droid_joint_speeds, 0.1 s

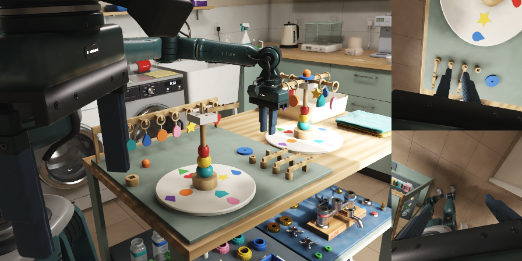R joints 123 66 -92 120 -64 107 -122, 339 -271 1237, 0 0 -100, 0 -100 0, 110. L joints 77 75 -83 80 -92 84 -125, 445 519 1009, 0 0 -100, -77 64 0, 22. Torso joints 495. Base. Camera 488 -490 1372, -23 91 -34, 97 23 -5

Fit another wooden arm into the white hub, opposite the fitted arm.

[0.00, 0.00, 0.00, 0.00, 0.00, 0.00, 0.00, 0.00, -0.39, -0.20, -0.08, -0.75, 0.13, -0.49, -0.57, 0.80, 0.000, 0.000, 0.000, 0.00]
